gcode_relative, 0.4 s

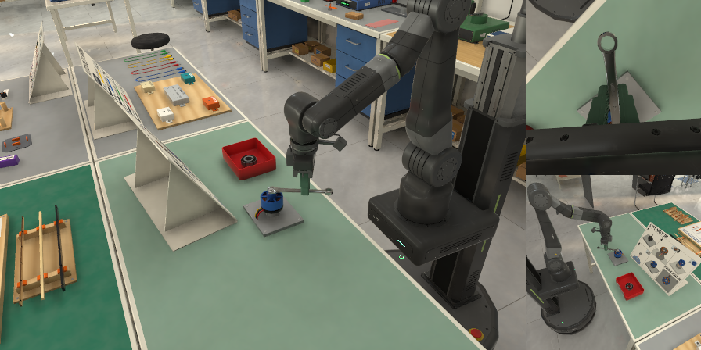R 440 -31 96, -1 -1 -100, 53 85 -1, 12. Camera 834 760 749, -28 -78 -56, -92 38 -7

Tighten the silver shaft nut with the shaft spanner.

G91 G1 X16.7 Y18.9 Z-0.3 A-0.2 B-0.2 C-15.4 S0.3
